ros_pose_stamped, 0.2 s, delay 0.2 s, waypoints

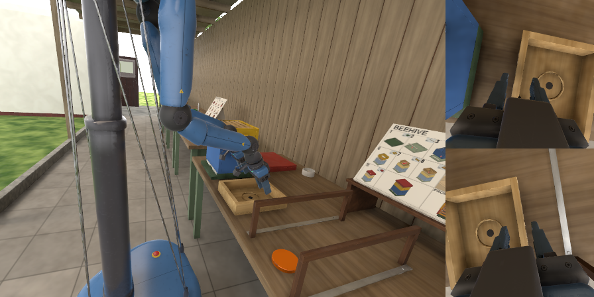R 464 -235 816, 46 -8 -89, -17 -99 0, 44. L 503 -26 818, 47 -8 -88, -17 -99 0, 44. Base. Camera -135 -834 1227, 50 82 -29, 86 -50 9
right_pose: {position: {x: 0.4639, y: -0.2347, z: 0.8160}, orientation: {x: 0.967, y: -0.083, z: 0.239, w: 0.021}}
right_gripper: {position: 0.0442}
left_pose: {position: {x: 0.5025, y: -0.0261, z: 0.8175}, orientation: {x: 0.966, y: -0.083, z: 0.243, w: 0.019}}
left_gripper: {position: 0.0439}
base: {forward: 0.0000, left: 0.0000, turn_left: 0.000}

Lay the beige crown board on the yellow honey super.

right_pose: {position: {x: 0.4640, y: -0.2344, z: 0.7915}, orientation: {x: 0.967, y: -0.080, z: 0.239, w: 0.018}}
left_pose: {position: {x: 0.5025, y: -0.0263, z: 0.7931}, orientation: {x: 0.966, y: -0.083, z: 0.244, w: 0.020}}
base: {forward: 0.0000, left: -0.0001, turn_left: 0.000}
